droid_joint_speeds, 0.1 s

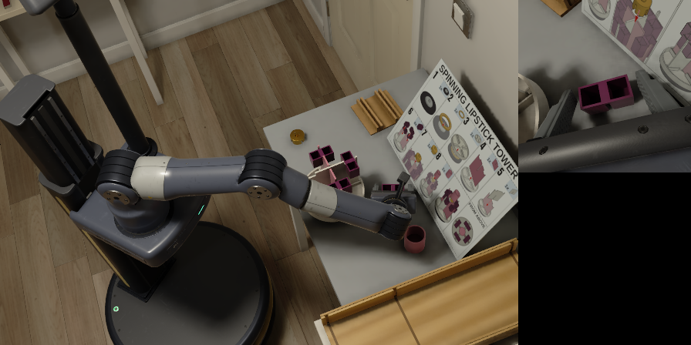R joints -21 85 31 53 77 67, 593 390 34, -34 71 -62, 90 43 0, 76. Torso joints 511. Base. Camera 989 -470 1636, -39 39 -83, 84 51 -15

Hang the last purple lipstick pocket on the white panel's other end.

[0.00, 0.00, 0.00, 0.00, 0.00, 0.00, 0.67, 0.000, 0.000, 0.000, 0.00]
